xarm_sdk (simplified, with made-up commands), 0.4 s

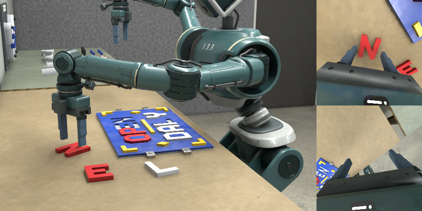R 301 -474 230, 0 0 -100, -51 -86 0, 110. L 580 230 40, 0 0 -100, -52 85 0, 70. Base. Camera 670 1396 422, -27 -93 -25, -96 27 0
right.set_servo_cartesian([300.9, -474.0, 230.0, 179.8, -0.1, -30.5])
right.set_gripper_position(850)
left.set_servo_cartesian([579.5, 230.1, 39.7, 179.9, -0.2, -148.5])
left.set_gripper_position(541)
base.move(0.0, 0.0, 0.0)

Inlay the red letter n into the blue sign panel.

right.set_servo_cartesian([300.9, -474.0, 229.9, 179.9, -0.1, -30.5])
left.set_servo_cartesian([581.1, 228.9, 36.9, 180.2, 0.1, -149.1])
base.move(-0.1, -0.2, 0.0)
